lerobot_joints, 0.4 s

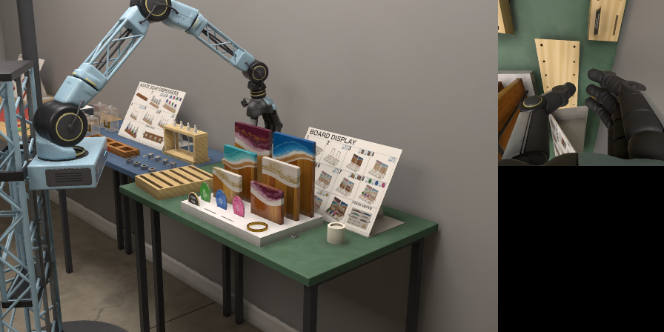R joints -34 40 -13 89 14 43 -19, 768 343 186, 15 10 -98, 81 56 18, 18, tips 0 -22 176, 30 20 178, 0 20 178, -30 20 178. Torso joints 528. Base. Camera 458 -2060 812, 10 95 -29, 99 -10 0
{"j1.pos": -34.2, "j2.pos": 39.8, "j3.pos": -13.0, "j4.pos": 88.9, "j5.pos": 14.3, "j6.pos": 42.8, "j7.pos": -19.2, "grip.pos": 12, "thumb_x.pos": 0.0, "thumb_y.pos": -21.9, "thumb_z.pos": 175.9, "index_x.pos": 30.3, "index_y.pos": 20.1, "index_z.pos": 178.1, "middle_x.pos": 0.0, "middle_y.pos": 19.8, "middle_z.pos": 177.9, "ring_x.pos": -30.3, "ring_y.pos": 20.0, "ring_z.pos": 177.9, "t1.pos": 528.3, "forward.pos": 0.0, "left.pos": 0.0, "turn_left.pos": 0.0}

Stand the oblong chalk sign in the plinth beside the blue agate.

{"j1.pos": -39.2, "j2.pos": 45.0, "j3.pos": -12.7, "j4.pos": 83.9, "j5.pos": 13.6, "j6.pos": 43.1, "j7.pos": -13.2, "grip.pos": 12, "thumb_x.pos": 0.0, "thumb_y.pos": -21.5, "thumb_z.pos": 175.9, "index_x.pos": 30.3, "index_y.pos": 20.0, "index_z.pos": 178.1, "middle_x.pos": 0.0, "middle_y.pos": 19.5, "middle_z.pos": 177.8, "ring_x.pos": -30.3, "ring_y.pos": 19.9, "ring_z.pos": 177.9, "t1.pos": 528.3, "forward.pos": 0.0, "left.pos": 0.0, "turn_left.pos": 0.0}
